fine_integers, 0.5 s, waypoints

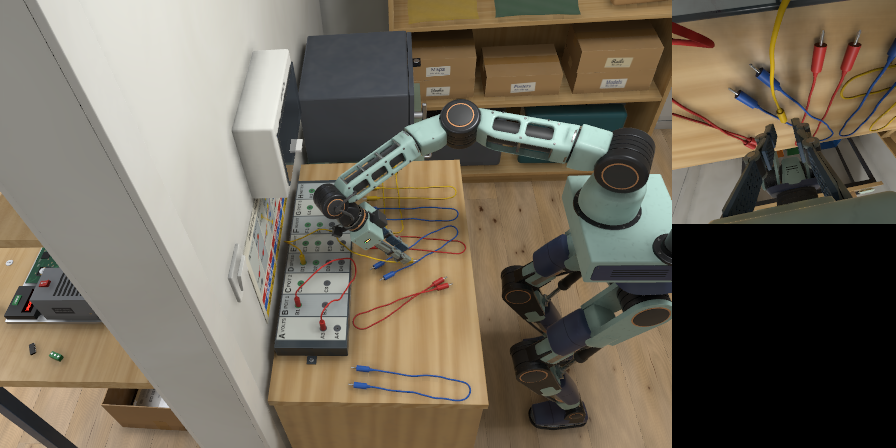R 512 20 812, -58 -9 -81, 15 -99 0, 28. Base. Camera 506 942 2005, 12 -65 -75, -99 -7 -10
51154,2044,81169,29352,2188,-9513,2775,0,0,0

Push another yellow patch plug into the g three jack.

51345,2009,78897,29360,2106,-9234,2690,-7,-23,1
